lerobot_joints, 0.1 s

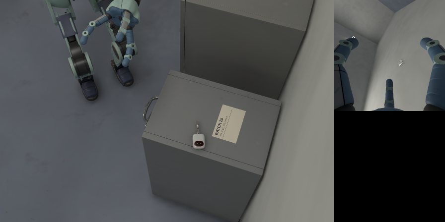R joints -18 25 122 -117 77 67, 542 -41 964, 73 -67 -9, 67 74 -3, 129, tips 0 -72 147, 63 36 147, -63 36 147. Torso joints 166. Camera 1228 -171 1846, -44 18 -88, 42 91 -3
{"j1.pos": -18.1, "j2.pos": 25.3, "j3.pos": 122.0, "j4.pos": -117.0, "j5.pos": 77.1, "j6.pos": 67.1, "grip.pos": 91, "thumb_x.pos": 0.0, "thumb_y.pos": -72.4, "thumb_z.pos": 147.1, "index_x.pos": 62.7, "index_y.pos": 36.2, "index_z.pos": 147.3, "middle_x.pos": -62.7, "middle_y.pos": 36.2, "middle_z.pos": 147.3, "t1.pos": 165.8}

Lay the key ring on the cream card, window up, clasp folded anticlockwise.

{"j1.pos": -19.3, "j2.pos": 26.3, "j3.pos": 118.9, "j4.pos": -114.5, "j5.pos": 74.3, "j6.pos": 57.2, "grip.pos": 81, "thumb_x.pos": 0.0, "thumb_y.pos": -65.4, "thumb_z.pos": 146.1, "index_x.pos": 53.7, "index_y.pos": 31.2, "index_z.pos": 146.3, "middle_x.pos": -53.7, "middle_y.pos": 31.2, "middle_z.pos": 146.3, "t1.pos": 165.8}
